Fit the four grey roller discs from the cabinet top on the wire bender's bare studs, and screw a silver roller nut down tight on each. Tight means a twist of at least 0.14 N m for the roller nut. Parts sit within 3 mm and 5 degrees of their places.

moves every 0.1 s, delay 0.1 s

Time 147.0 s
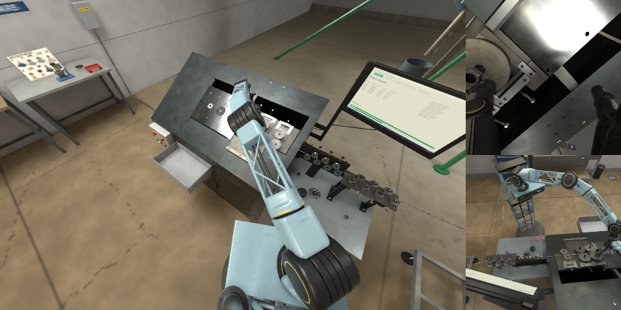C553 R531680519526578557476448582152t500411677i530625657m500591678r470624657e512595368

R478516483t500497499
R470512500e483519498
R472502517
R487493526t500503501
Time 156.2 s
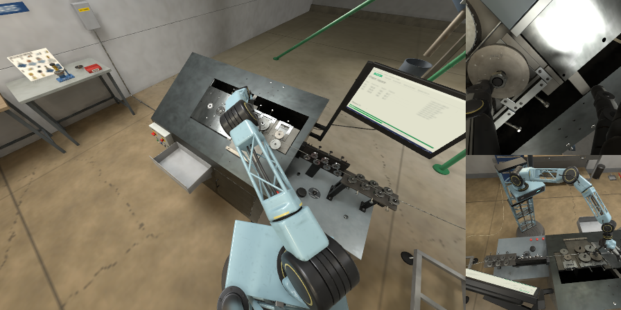C553 R529687513526577558475448581152t500406675i530625657m500591678r470624657e505594365

R488492526
R506486527t500505502
R523485516t500504502
R533489501
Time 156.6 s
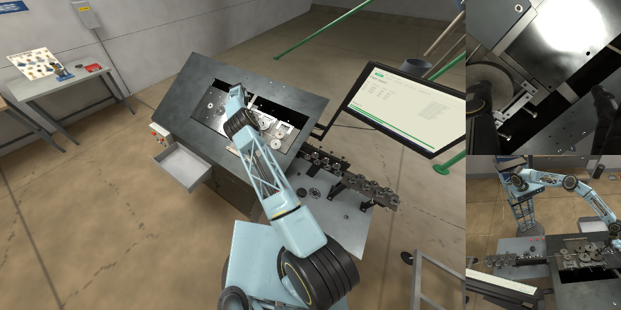C553 R523685521527578557476448582152t500406676i530625657m500591678r470624657e511606369

R528498484
R514507473
R494514474t500495498
R478516483t500495498
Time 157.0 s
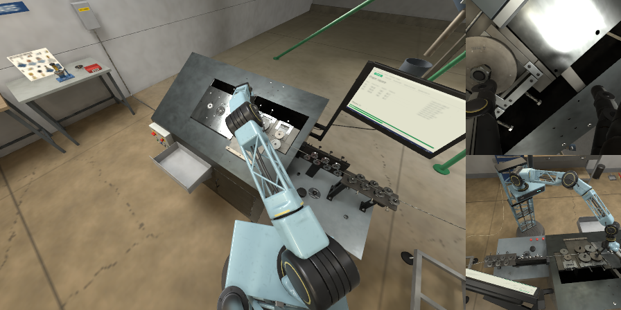C553 R533684517526577558475448582152t500411678i530625657m500591678r470624657e510596367

R470511500t500496498
R471502517t500499499
R486493527t500502500
R506487527t500504501
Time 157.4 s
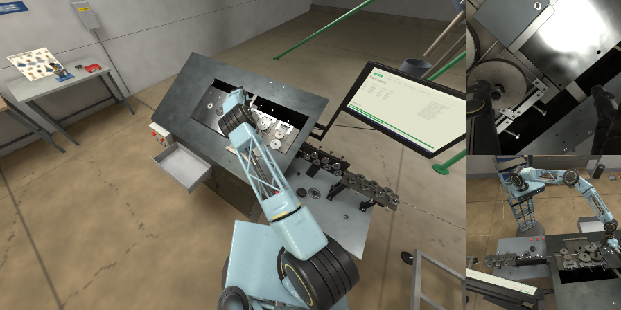C553 R524688516526578557475448582152t500403674i530625657m500591678r470624657e506599366

R524486515t500503501
R533488501
R529497484e492471492
R515508473
